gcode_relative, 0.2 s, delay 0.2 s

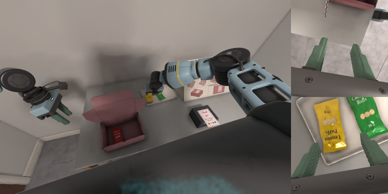R 602 -227 863, 38 -8 -92, -19 -98 0, 69. L 447 238 1010, -13 -20 -97, -99 0 13, 41. Base. Head -17 49. Camera 118 -23 1416, 63 -19 -75, -30 -96 0

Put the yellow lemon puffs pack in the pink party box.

T1 G91 G1 X19.9 Y2.2 Z-3.3 A0.4 B0.0 C-0.1 S69.5
